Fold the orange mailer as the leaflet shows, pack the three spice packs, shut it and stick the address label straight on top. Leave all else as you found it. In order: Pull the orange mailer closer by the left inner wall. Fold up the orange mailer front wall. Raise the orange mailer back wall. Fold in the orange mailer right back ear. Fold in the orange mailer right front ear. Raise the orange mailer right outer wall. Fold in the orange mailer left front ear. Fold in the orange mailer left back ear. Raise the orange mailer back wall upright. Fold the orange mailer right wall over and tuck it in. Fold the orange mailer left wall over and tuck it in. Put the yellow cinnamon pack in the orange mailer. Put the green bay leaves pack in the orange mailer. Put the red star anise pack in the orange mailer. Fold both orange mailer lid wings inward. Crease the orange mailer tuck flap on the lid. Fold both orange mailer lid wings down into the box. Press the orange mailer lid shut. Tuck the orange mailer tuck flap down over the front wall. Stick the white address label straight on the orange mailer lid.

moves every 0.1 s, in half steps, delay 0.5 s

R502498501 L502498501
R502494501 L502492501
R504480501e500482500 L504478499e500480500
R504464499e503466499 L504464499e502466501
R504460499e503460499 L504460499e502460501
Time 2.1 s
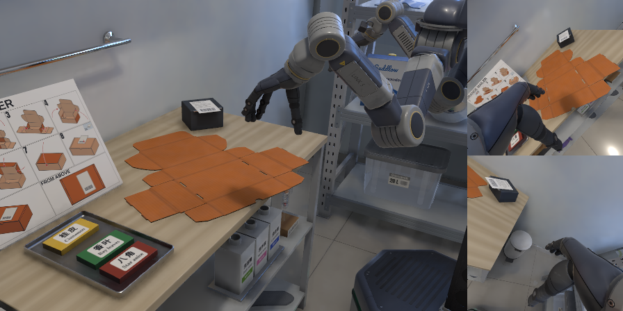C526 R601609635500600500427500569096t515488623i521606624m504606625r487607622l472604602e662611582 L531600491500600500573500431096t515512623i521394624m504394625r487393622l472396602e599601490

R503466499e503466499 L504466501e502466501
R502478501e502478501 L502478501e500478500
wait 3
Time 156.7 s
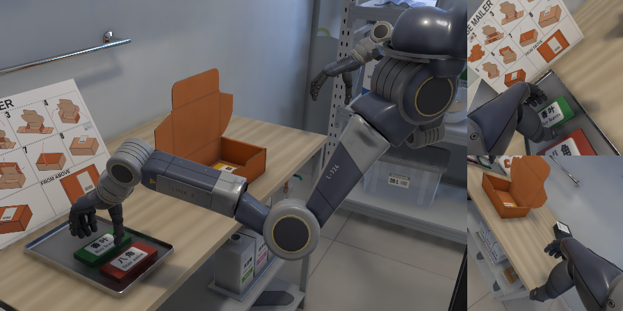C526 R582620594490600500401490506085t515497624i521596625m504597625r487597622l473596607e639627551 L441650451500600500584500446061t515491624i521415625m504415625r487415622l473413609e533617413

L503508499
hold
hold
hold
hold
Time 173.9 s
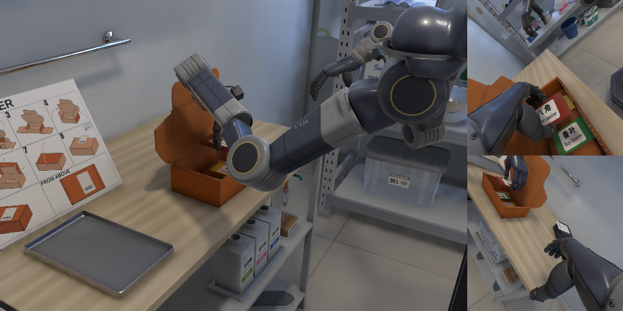C526 R582620594490600500401490506085t515497624i521596625m504597625r487597622l473596607e639627551 L502632528500600500447500415049t515486624i521422625m504421626r487421622l473426609e520605444

L503522499
hold
hold
Lt501483498i499510499m500506499r500503499
Lt500494500i500503500m500502500r500501500
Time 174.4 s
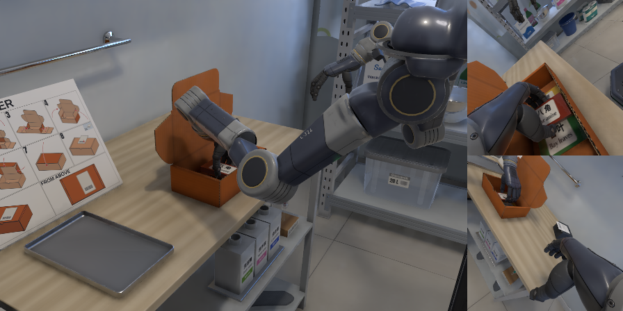C526 R582620594490600500401490506085t515497624i521596625m504597625r487597622l473596607e639627551 L502650528501600500447500415049t515486624i521422625m504421626r487421622l473426609e525610443

Lt500501500i500499500m500499500r500499500l500499500
Lt500501500i500498500m500498500r500497500l500497500
Lt500502500i500497500m500496500r500496500l500496500
Lt500503500i500496500m500496500r500495500l500495500
Lt500504500i500496500l500490500
Lt500502500
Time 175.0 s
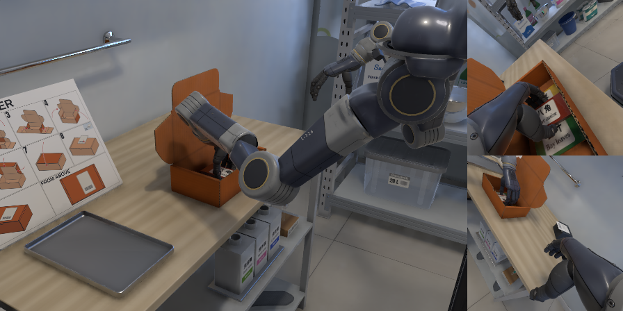C526 R582620594490600500401490506085t515497624i521596625m504597625r487597622l473596607e639627551 L502651528501600500447500415052t515488625i521421626m504421626r487421622l473426609e525610443

L501492496i500499500
L501460496
L499426497t500499500
L501412498e473470503
L501412492500498500500e473470497
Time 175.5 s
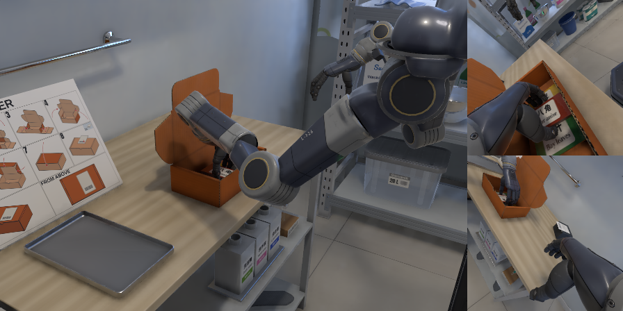C526 R582620594490600500401490506085t515497624i521596625m504597625r487597622l473596607e639627551 L502651528500600500447500415061t515492625i521416626m504416626r487415622l473414609e525610443

L494424464503492499500
L487440434507484498500
L483460409510478497500
L479476397510474495500
L478484393512472496500
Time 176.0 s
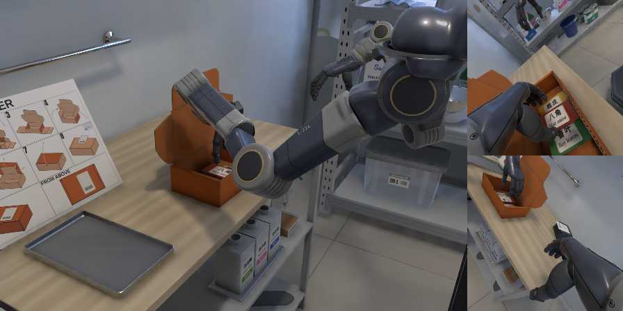C526 R582620594490600500401490506085t515497624i521596625m504597625r487597622l473596607e639627551 L502635527500600500447500415060t515491625i521416626m504416626r487415622l473413609e522607443

L478486393511474498500
L480486393510474497500
L479486395510472495500
L477486395510472495500e539520454
L478484393510474497500e536514458
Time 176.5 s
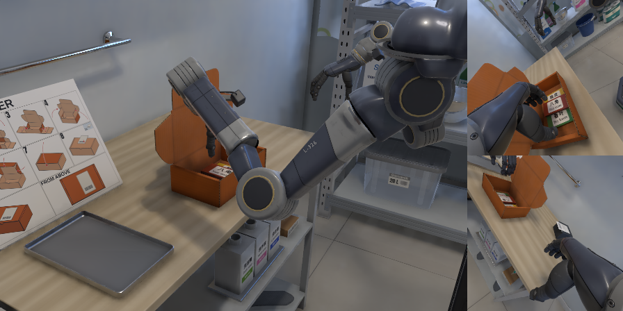C526 R582620594490600500401490506085t515497624i521596625m504597625r487597622l473596607e639627551 L497622504501599510467510406060t515491625i521416626m504416626r487415622l473413609e526614426

L480484393511474498500e533512465
L481486402510476497500
L489492439505484498500
hold
L500500500
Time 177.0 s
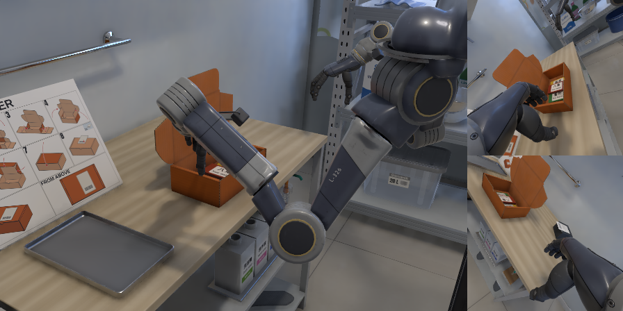C526 R582620594490600500401490506085t515497624i521596625m504597625r487597622l473596607e639627551 L490618475500598521494521402060t515491625i521416626m504416626r487415622l473413609e538621412

hold
B499501499
L503498499 B494507496
B487516490
B482522486
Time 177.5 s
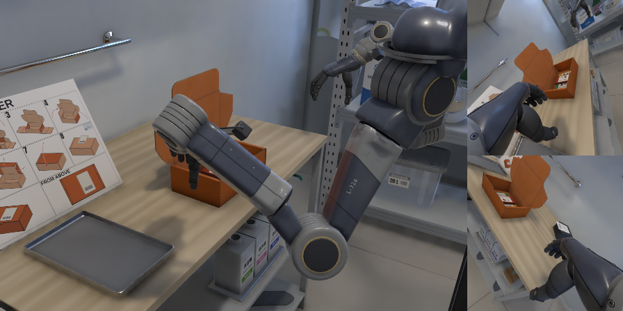C526 R582620594490600500401490506085t515497624i521596625m504597625r487597622l473596607e639627551 L488616461499597526506526404060t515491625i521416626m504416626r487415622l473413609e543622408

B483519488
B491510494
hold
hold
hold
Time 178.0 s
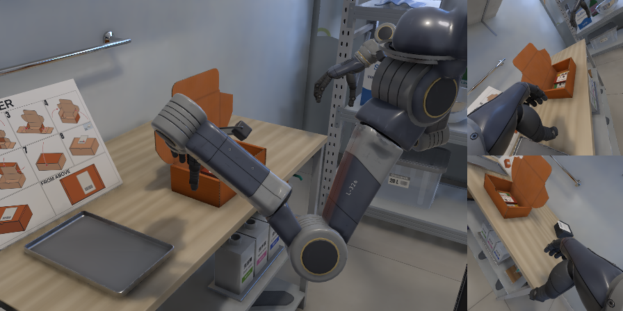C526 R587620588490600500401490509085t515497624i521596625m504597625r487597622l473596607e643627543 L489616458499597525503525403060t515491625i521416626m504416626r487415622l473413609e542622403

hold
hold
hold
hold
hold
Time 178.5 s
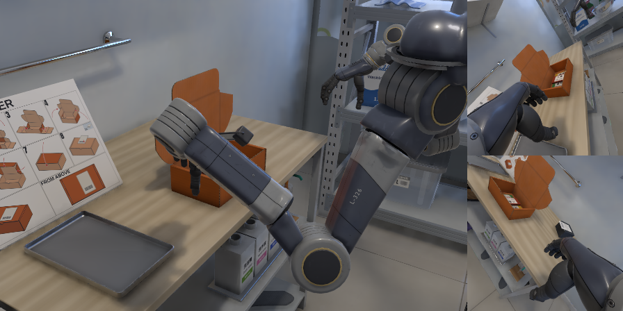C526 R588620586490600500401490510085t515497624i521596625m504597625r487597622l473596607e645627540 L489616457500597525502525403060t515491625i521416626m504416626r487415622l473413609e542622401

hold
R482498498491510507500t500504500i500495500m500496500r500496500l499496502 L494500504507488492500t500497500i500504500m500505500r500504500l500505500
R463498498483520513500t500512500i500487500m500488500r500488500l500489503 L488500511512476485500t500489500i500511500m500512500r500512500l500513500
R455498497478522514500t500512500i500487500m500488500l500488502 L485502514515474482500i500512500m500513500r500512500l500512500
R454498499478522514500t500511500i500488500m500488500r500488500l500489500 L484502516515474482500t500489500i500511500m500506500r500511500l500506500
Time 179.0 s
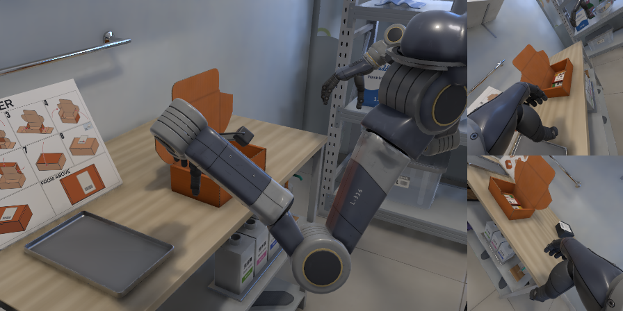C526 R589620585490600501401490510085t515497624i521596625m504597625r487597622l473596607e645627540 L489616456500597526502526403060t515491625i521416626m504416626r487415622l473413609e542622401

R454498499480524514500t500511500i500488500m500488500r500488500l499493499 L484502516515472482500t500497500m500505500l500505500
R456500497480524516500t500510500i500488500m500488500r500488500l499491499 L487500514514472484500t500496500
R457500496480524516500t500510500i500493500m500489500r500489500l500495500 L487500514514474484500t500497499i500503499m500503499
R457498496480522514500t500509500i500495500m500495500r500494500l500495500 L485500514514474484500t500489498i500506499m500504499
R455498497480522514500t500501500i500498500r500496500l500497500 L485502514515472482500t500498500i500499500m500500499
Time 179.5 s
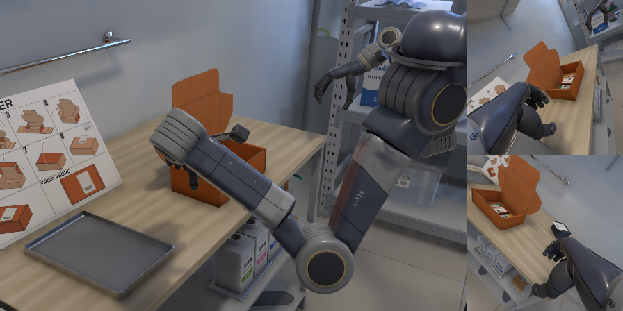C526 R580619584481598489404484525061t515508624i521583625m504585625r487586622l473583610e642627539 L487616458506594535521533408039t515481625i521427626m504428626r487426622l473425609e544624402

R455500497480524516500t501512497i500491498m500496498 L487502514515472482500i500498500m500499500
R456500497480524516500t500503500i500499500m500498500 L487502514514474484500
R457500496478522514500t501512497i500495499m500496499 L487502514514474484500
R455498495478522514500t499496501i500503501m500501501 L488502515515472482500
R455500495480524514500t499496501 L487500514515472482500
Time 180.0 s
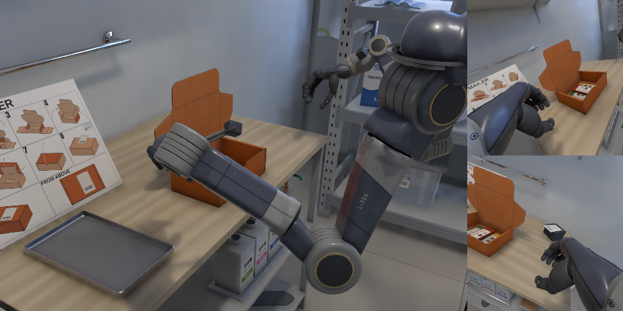C526 R567619583464590477415479549032t515523625i521570625m504570626r487570622l472573609e638629535 L482617463511587549550538422022t515472624i521435625m504433625r487431622l473429609e548627406

R457500496480524516500 L487500514514474484500
R457500496480524516500 L487502514514474484500
R455500495480524514500 L488502515515472482500
R455500495480522514500 L488502517515472482500
R455500495480522514500 L488502515514474484500
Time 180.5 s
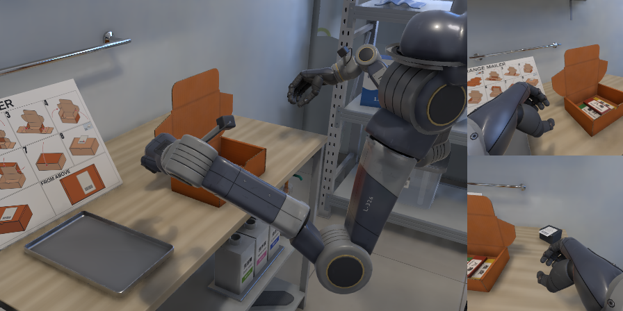C526 R553619582446578469432481571022t516529623i521566625m504567625r487569622l472571609e635631531 L478617468510577563574536444027t515474625i521432625m504432625r487431622l473429609e554630409

R455500495480524514500 L488502515514474484500
R453500494478524514500 L488500515515472482500
R449500495478520514500 L488502517515474482500
R436500495485510512500 L488502517514474484500
R425500497490498509500 L488502517513472481500
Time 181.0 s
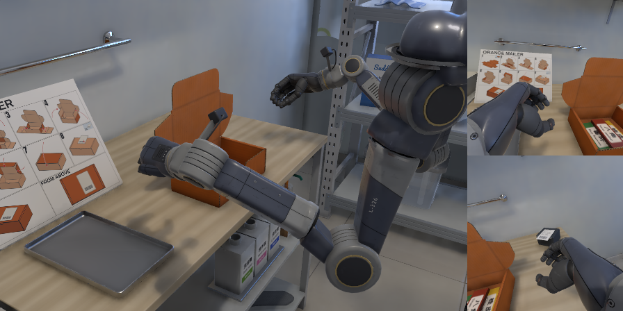C526 R538618581428562469454490588027t515526624i521568625m504568625r487569622l472571609e632632526 L473617474504565576592527472027t515474625i521432625m504432625r487431622l473429609e560632413

R424498499494488504500e471480560 L488502517513472481500
R432498500497484501500 L486500523514476484500
R461498501500490500500 L475500540511488487500
L464500560508502490500
L460500566505514493500
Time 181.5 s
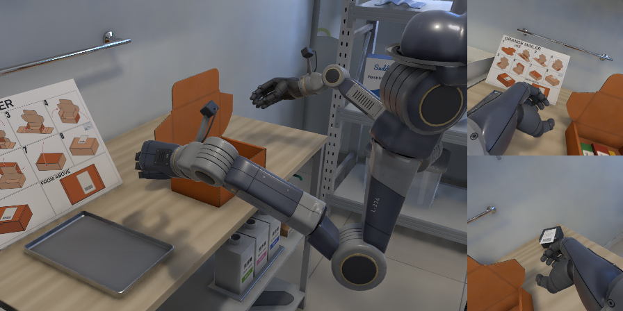C526 R520618580418548469465500594027t515526624i521568625m504568625r487569622l472571609e627631529 L469618479494554584599511500027t515474625i521432625m504432625r487431622l473429609e564633416

L464498561503518499500e429472503
L479498535500512500500
hold
R503498499 L503498499
hold
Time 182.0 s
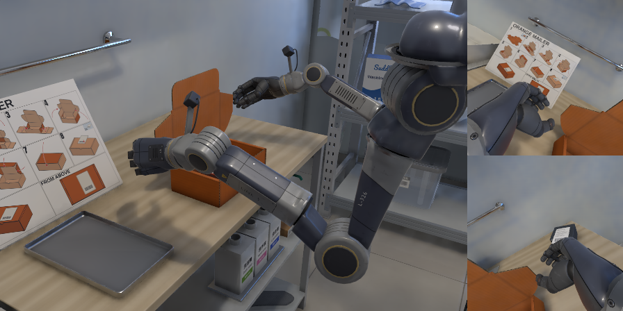C526 R511618580420547462458501591027t515526624i521568625m504568625r487569622l472571609e623628537 L461618492495548588600499506027t515474625i521432625m504432625r487431622l473429609e553630418

hold
hold
R486500478500498500500 L514500520500502500500
R474498459500496500500 L526498541
R470498452500496500500 L530498548500504500500
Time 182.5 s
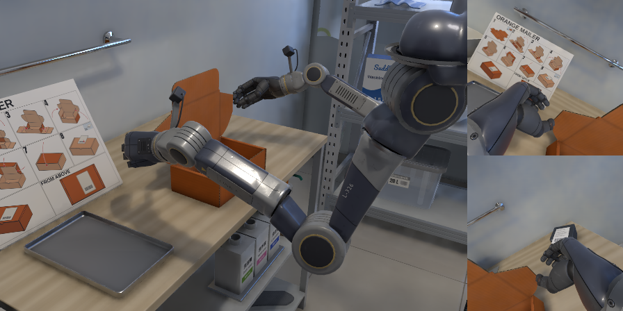C526 R511618580420547463458501591027t515526624i521568625m504568625r487569622l472571609e623628537 L458618497500548588600499501027t515474625i521432625m504432625r487431622l473429609e548628418

R470498453500496500500 L528500548
R470500452500496500500 L528500548500502500500
R473498455501496498500 L527498543500502500500
R485498471 L517498525
R495498490 L507498509
hold
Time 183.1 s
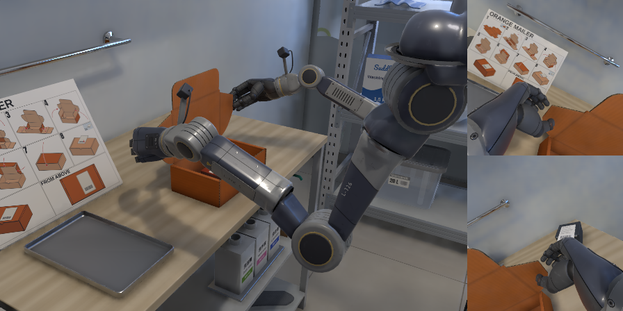C526 R505618572421547460456501590027t515526624i521568625m504568625r487569622l472571609e621628536 L463618505502548588600498499027t515474625i521432625m504432625r487431622l473429609e548628421

hold
hold
hold
hold
L503498499
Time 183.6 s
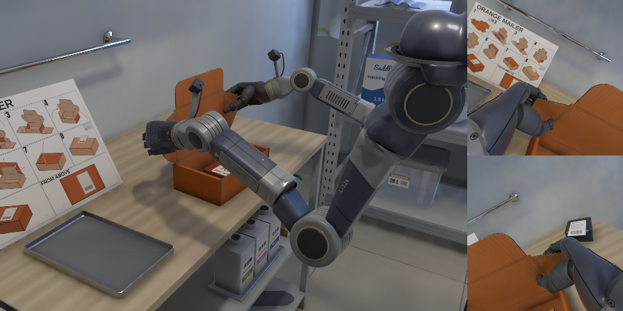C526 R500618564423548459454502589027t515526624i521568625m504568625r487569622l472571609e619628536 L467618513502548588600498498027t515474625i521432625m504432625r487431622l472429609e548628423

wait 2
R504498495500514500500t500505500i500495500m500495500r500494500l500495500 L506498500500488500500t500494500i500503500m500505500r500506500
R507498492500528500500 L511498500500474500500
R508498488500532500500t500505500i500495500m500494500r500494500l500501500 L513498498500470500500t500495500i500504500m500505500r500506500
R506498489500532500500t500499500i500495500m500494500r500494500 L513498498500470500500t500495500i500504500m500505500r500506500
R504500489500532500500i500495500m500494500r500494500 L513498500500468500500t500495500m500505500r500501499
R504500489500532500500i500495500m500494500r500494500 L512498502498468499500t500500499i500504500m500505500
R504498489500532500500i500494500m500494500r500499500 L511498504498470499500t500501499i500504500m500505500
R503498486500534500500i500494500m500494500 L511498504499470502500i500499500m500505500l501500500
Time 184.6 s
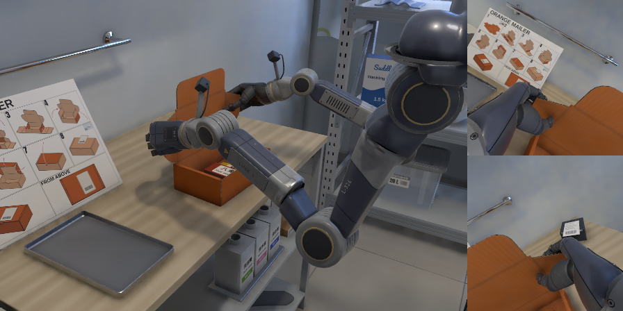C526 R501618564417549472469502595019t515529625i521563625m504563626r487563622l472569609e618629531 L468618513489548587599498513018t515469625i521435625m504436625r487436622l472429609e553629425

R501498485500534500500i500494500m500495500 L511498506499468502500m500505500
R499498485500532500500t501507499i500498499m500499499r501497499 L511498506500468500500t500501500i500498500m500505500
R498500487502532501500t503514496i499496497m501498497r501496498 L512498508500470500500t501495499i500505499m500501499
R498500487502530501500t503518495i499493496m501495496l500499500 L512498508500472500500t502489497i500509498m500502498
R499498491500520500500 L509498505500482500500t502484495i499510497m500504497r501503499
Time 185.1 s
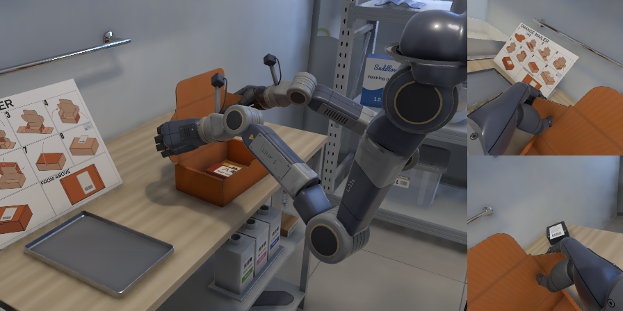C526 R502618563413549498499501600012t514528624i521555626m504554626r487558622l472572609e615630525 L470618512464549580591499541012t515469624i521439625m504444625r487436622l472428609e557630429

Rt504517495m500492496r500495498 Li499506498m501506497l500502500
Rl500499500 Lt501490497m501508496r500503499l500503500
Lm501509495r500503499l500501500
R501500498 Ll501501500
Ll501501500
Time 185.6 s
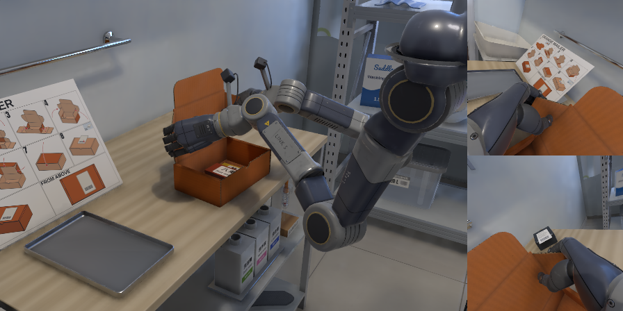C526 R502618561415549520524501597009t512532623i521554625m504557627r488560623l472571609e609628524 L471618513445549568578499563004t515463623i521444624m504444626r487436621l472427609e556629435

Rt505515496r501496498l501499500 Lt500493498i500500501m500507497
Rt504507498i500500499m500500498r500502499l500502500 Lt500498499i500500501m500502499r500501500l499500500
Rt504493501i500511501m500515501r500511500l500508500 Lt500501500i500499500m500499500r500499500l499499500
Rt503482501i500521500m500520500r500516500l501510500 Lt500502500i500498499m500498500r500497500l500497500
Rt503480501i500519500m501514499r501512500l501508500 Lt500503500i500497500m500497500r500496500l500496500
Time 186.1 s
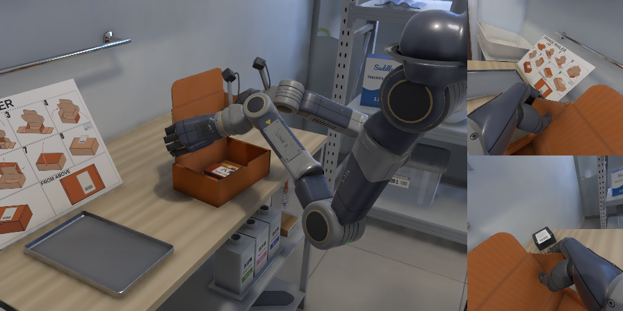C526 R502618561415549520524501597008t511532623i521554625m504557627r487560623l472570609e609628524 L471618513445549568578499563001t515462623i520446623m505445625r488438621l473429609e556629436

Rt501485500i500518499m500511498r500510499l501504500 Lt500504500i500496500m500496500r500496500l500495500
Rt500495500i500509500m500506499r500506499l500504500 Lt500515501i500484501m500488499r500489500l500490500
Ri500503500l500503500 Lt500521501i500478501m500479499r500488501l501487500
Rt500501500l500502500 Lt500516501i501473500r500488500l501492500
Li501479499r500494500
Lt500503500i501487499l500502500
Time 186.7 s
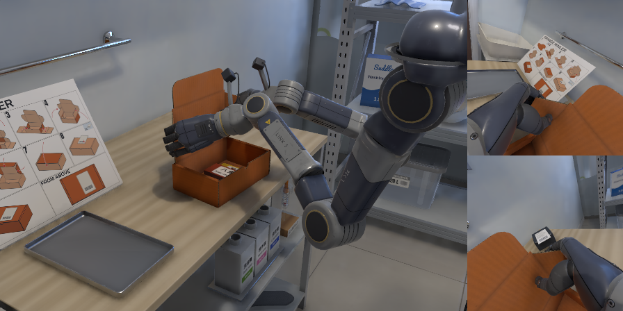C526 R501618561415549521525501597045t515515624i521575625m504575626r488576622l473581609e608628524 L471618513445549568577499563008t515465623i520442623m504442626r488434621l472425609e556629436

Rt500501500l500499500 Li500505501l500503500
R504498499500498500500t501502500 Li500511501
R513498505500488500500l500498500e521506507 L503498486500512500500i500510501
R526498509500478500500 L504498472500524500500i500505501
R548498515500476500500t500500501 L508498448500526500500l500501500
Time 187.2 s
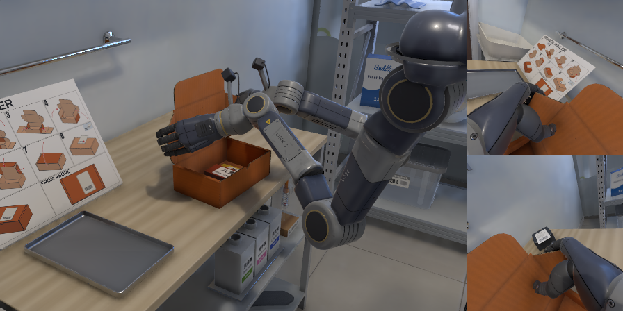C526 R501618561415549521525501597053t515512624i521580625m504580625r487581621l472585609e608628524 L471618513445549568577499563055t515485624i521409624m504421625r487419621l473413609e556629436

R566498519499478502500t500499500 L514498431502524501500i500501500l500501500
R574496519500478500500 L516498423501522503500l500501500
R572494519503480497500 L515498427499522504500
R551492511512484489500 L514502448493526508500
R527488503523490483500 L514508471487528514500
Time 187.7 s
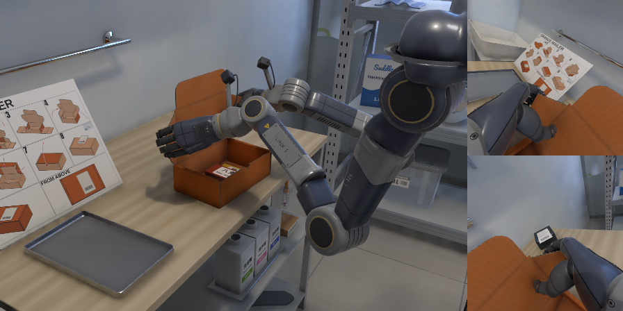C526 R505618562414549511513501599051t515514624i521580625m504580625r487581621l472583609e617631523 L472618509454549574584499554051t515486624i521419625m504420625r487419621l472416609e561631429

R510486497526494480500 L513512486485528518500
R501486492527494478500 L513512492485528518500
R499484491529496478500 L515510495485526518500
R501482492529496478500 L516510497485526520500
R499484491527496478500 L516512497483528519500
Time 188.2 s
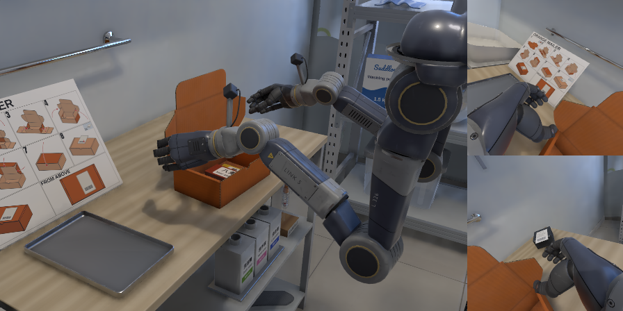C526 R522617566415553499495495600052t515513624i521580625m504580625r487581621l472583609e629634517 L476618492470550581594504533051t515486624i521420625m504420625r487419621l472417609e574634420

R499486491529496478500 L515512495483528519500
R497486490529496478500 L515512495485528520500
R499486491527496478500 L516510497485526520500
R499486491526496480500 L516510497485526520500
R499486491528496480500 L516510497485528518500
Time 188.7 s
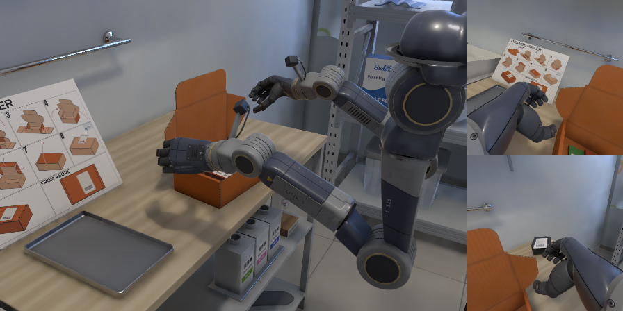C526 R523613565429569512487470595052t515513624i521580625m504580625r487581621l472583609e625633520 L480622490481557580597525505051t515486624i521420625m504420625r487419621l472417609e578634418

R499486491529496478500 L514510496485528518500
R499488491527496478500 L516510497483528519500
R499488491527496478500 L516510497483526519500
R499486491529496478500e488494515 L516510497485526520500
R499488491529496478500e488494515 L516512497485528518500
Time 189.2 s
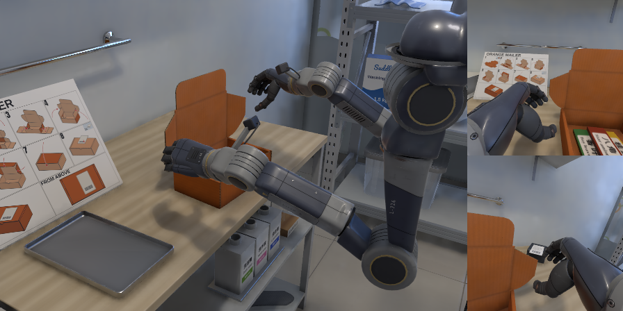C526 R522610563443577529475450583052t515513624i521580625m504580625r487581621l472583609e621632523 L484626489490566574588541476051t515486624i521420625m504420625r487419621l472417609e578634418

R499488491528496480500 L516510497485528518500
R500488489526496480500 L516510497485526520500
R500488489527496478500 L516510497485526520500
R499488491529496478500 L518510498485528518500
R500490494529496478500 L518510498483528517500
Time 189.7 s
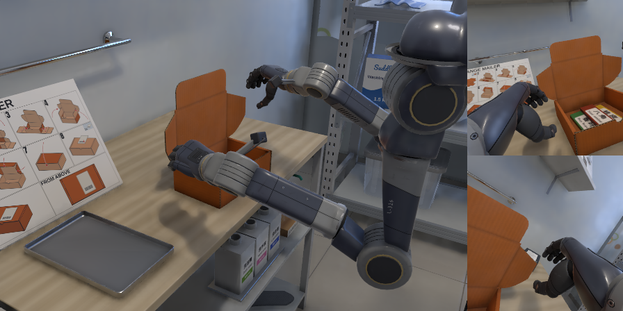C526 R522607562459577549460437566052t515513624i521580625m504580625r487581621l472583609e617630526 L488629488495576565570550448051t515486624i521420625m504420625r487419621l472417609e575634418

R501490492527496478500 L518512498483526517500
R499490491527496478500 L516510497485526518500
R501490492528496480500 L516510497485526518500
R501490492526496481500 L516510497485524518500e482498492
R501494496515498488500 L511506498490516511500
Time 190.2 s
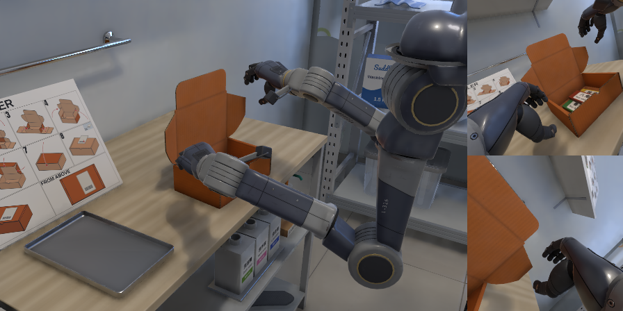C526 R522604560471570565445432549053t515513624i521580625m504580625r487581621l472583609e615630527 L492632487496583556546551428051t515486624i521420625m504420625r487419621l472417609e571634418

L504502499497506503500
hold
R502498501500500500500 L502498501
hold
hold
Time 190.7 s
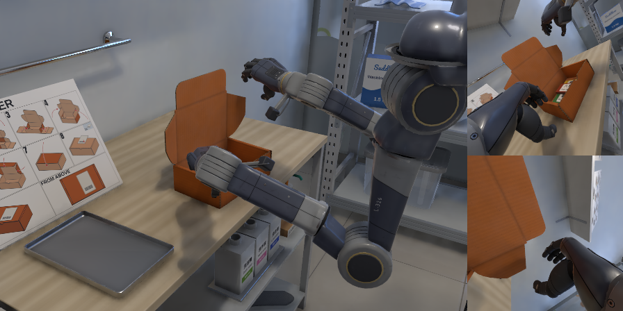C526 R522600558482555582429435528053t515513624i521580625m504580625r487581621l472583609e614629528 L496636486493590544516544412051t515486624i521420625m504420625r487419621l472417609e566633417

R503500499
Lt505498501i500496500m500499501
Lt528485499i501480498m500489502r500495501l500499500
Lt549462487i503459490m500468502r499480500l497493498
Lt547441470i504452480m500441486r497457492l493481493
Lt519433457i504464479m500447480r496453483l491472486
Lt492446462m500470483r497465481l492473483
Lt485471479i501493493m500489491r498480484l495481484
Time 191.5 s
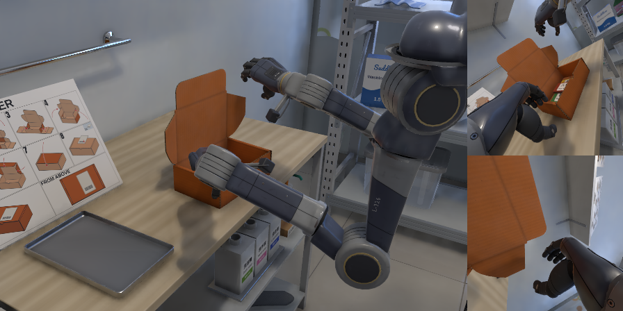C526 R522600558482554582428436527052t515513624i521580625m504580625r487581621l472583609e614629528 L496636486493590543515544411052t519485625i521417625m504419626r487419621l472417609e566633417

Lt491490493i501494493m500492492r499489490l497489489
Lt493496499r499495495
R495492490494496504500 L517504519500502500500
R485480471484492509500 L542514551500506500500
R479472457474488514500 L553526572500506500500t501500500
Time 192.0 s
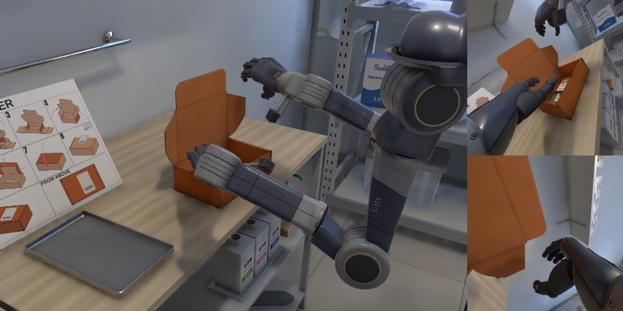C526 R522600558482554582428436527052t515513624i521580625m504580625r487581621l472583609e614629528 L496636486493590543515544411034t569408581i526362603m504355610r484366607l463388596e566633417

R476470453471486515500 L550532575500506500500t501500500
R475470455472488514500 L538540566
R475470455474488514500 L520548552
R474470453473486516500 L508552539t498500500
R476470453471486515500 L504548531
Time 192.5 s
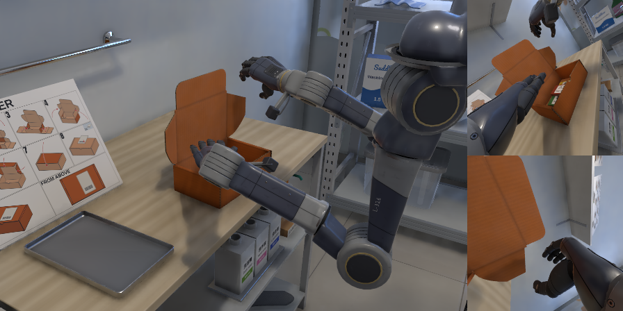C526 R519598554476560576430435530053t515513624i521580625m504580625r487581621l472583609e610628529 L502639493494590543512544411029t556396574i527357597m504347602r482356598l460377585e569634418

R471474460475486517500e473484503 L502540520t499500500
R462480470480488521500 L501532509
R457492489490490522500 L502522501
R453504513503494522500 L503514499t502501502
R451516532511498523500
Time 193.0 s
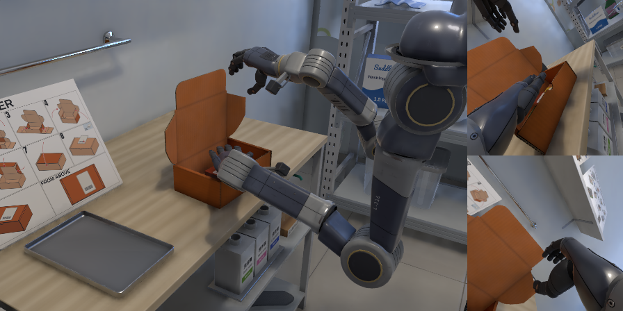C526 R511591540458573554435434539053t515513624i521580625m504580625r487581621l472583609e600623529 L509652509496590543511543411029t556396574i527357596m504347602r482356598l460377585e571634418

R451520536514500522500 L502508501497502501500t501502503
R465516528511500517500
R485508512 Lt501502504
hold
Lt501503505
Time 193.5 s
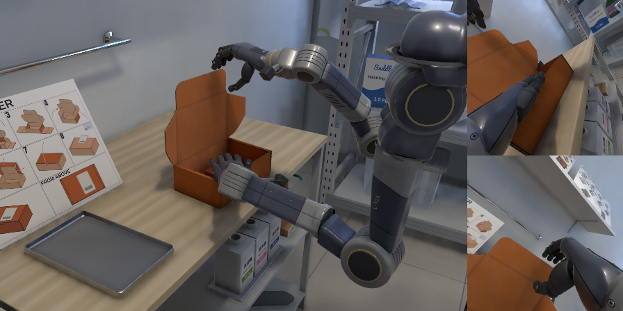C526 R498588537440567543445426539053t515513624i521580625m504580625r487581621l472583609e600623530 L509657511496589545511545411027t555394571i527357596m504347602r482356598l460377585e571634418

hold
Lt502504505
R499500502 Lt502504506
R485504512
R474512520499500497500 Lt502504506
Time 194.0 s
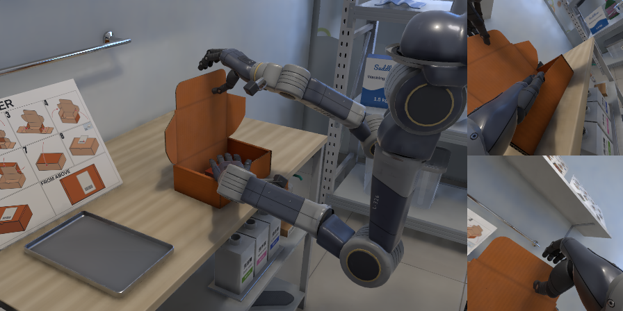C526 R491591542434559547452419534053t515513624i521580625m504580625r487581621l472583609e602624530 L509657511496589545510545412027t555394571i527357596m504347602r482356598l460377585e571634418

R480522516
R492528506500500500500 Lt503505506
R500532500502500505500 Lt503505506
R504530499506500508500t500501500
R507518498511500517500 Lt503505506
R510508495519500526500
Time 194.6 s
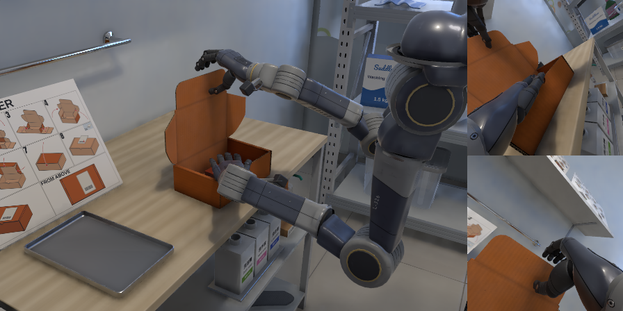C526 R488593545435560547451420535053t515513624i521580625m504580625r487581621l472583609e600623531 L509656511496589546510546412028t555395573i527357596m504347602r482356598l460377585e571634419

R511508493521500531500e530512500 Lt503505506
R510508495519500530500l500497501
R510512495518500527500l500496501 Lt504506506
R510516495517500525500
R508524494l500495501
